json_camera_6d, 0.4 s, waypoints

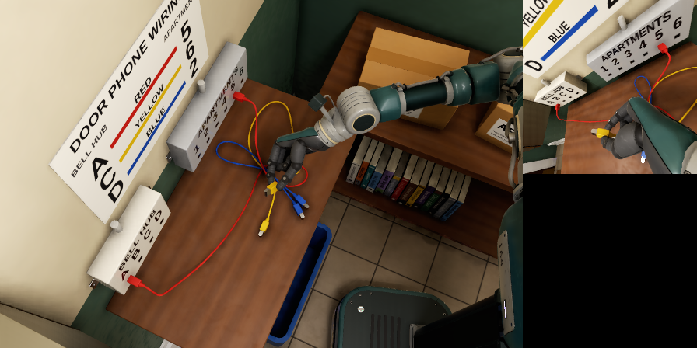R 31 16 1034, -40 91 3, -67 -32 67, 3, tips 14 34 124, 16 57 125, 6 45 62, -10 43 56, -22 42 51. Base. Camera 1112, -1 -41 -91
{"arm": {"position": [0.031, 0.016, 1.034], "rotation": [-0.624, -0.247, -0.741, -0.670, -0.319, 0.670], "gripper": 0.003, "thumb": [0.014, 0.034, 0.124], "index": [0.016, 0.057, 0.125], "middle": [0.006, 0.045, 0.062], "ring": [-0.010, 0.043, 0.056], "little": [-0.022, 0.042, 0.051]}, "base": [0.000, 0.000, 0.000]}

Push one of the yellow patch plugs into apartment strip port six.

{"arm": {"position": [0.036, -0.059, 1.056], "rotation": [-0.684, -0.559, -0.469, -0.445, -0.189, 0.875], "gripper": 0.000, "thumb": [0.015, 0.043, 0.122], "index": [0.017, 0.049, 0.122], "middle": [0.006, 0.045, 0.062], "ring": [-0.010, 0.041, 0.057], "little": [-0.022, 0.042, 0.051]}, "base": [0.000, 0.000, 0.000]}
